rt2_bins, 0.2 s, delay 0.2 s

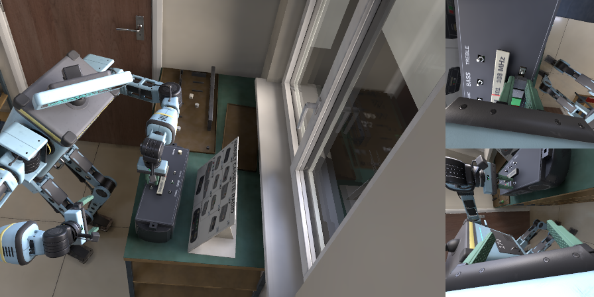R 394 -327 232, -5 85 -52, 37 -47 -80, 108. L 478 -45 131, -1 0 -100, -96 -26 1, 23. Base. Camera 939 -900 1461, -15 65 -75, 92 36 13

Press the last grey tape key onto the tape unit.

0 128 128 128 128 128 128 4 128 128 128 128 128 126 166 128 128 128
